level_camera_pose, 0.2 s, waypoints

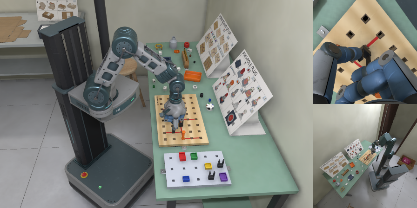R 92 963 933, 0 100 0, -7 0 100, 21, tips 0 -20 157, -15 0 129, 0 20 157, 23 0 97. Base. Camera 1042, 0 66 75, 100 -1 0
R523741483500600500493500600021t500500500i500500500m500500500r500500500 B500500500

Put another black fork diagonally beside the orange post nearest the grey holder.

R523741483500600500493500600006t500502499i498500498m500497499r501500502
